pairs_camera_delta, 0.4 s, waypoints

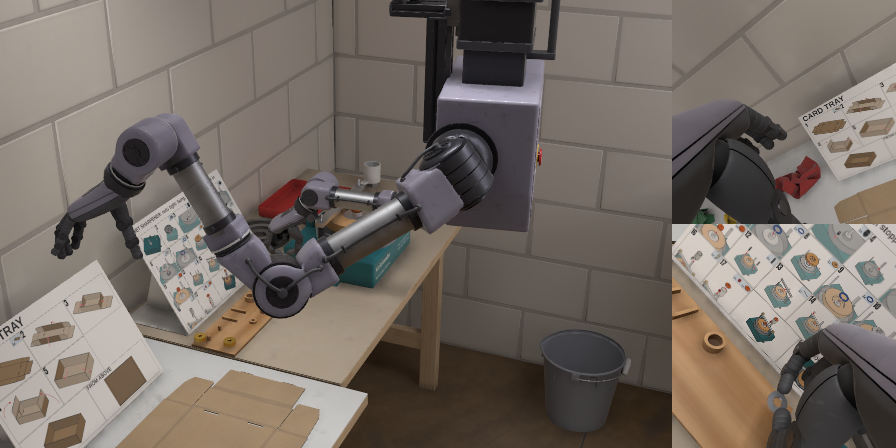R -139 83 2414, 1 90 43, -99 -6 15, 7, tips 15 30 109, 22 58 110, 5 45 64, -12 42 57, -28 39 52. L -384 41 1497, 1 90 43, 97 9 -22, 96, tips 15 12 123, 26 -105 124, 5 -106 125, -16 -106 122, -40 -102 103. Base. Camera 1202, -1 -90 -43

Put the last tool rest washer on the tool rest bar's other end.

R: position x=+58 y=-101 z=-16 rotation rx=-0.5 ry=-9.6 rz=-5.3 grip=-7 thumb thumb_x=+1 thumb_y=+5 thumb_z=-2 index index_x=+0 index_y=-4 index_z=-2 middle middle_x=+0 middle_y=+0 middle_z=+1 ring ring_x=+0 ring_y=+0 ring_z=+0 little little_x=+0 little_y=+0 little_z=+0 | L: position x=+0 y=+0 z=+0 rotation rx=-0.1 ry=+0.0 rz=+0.0 thumb thumb_x=+0 thumb_y=+0 thumb_z=+0 | base forward=+0 left=+0 turn_left=+0.0
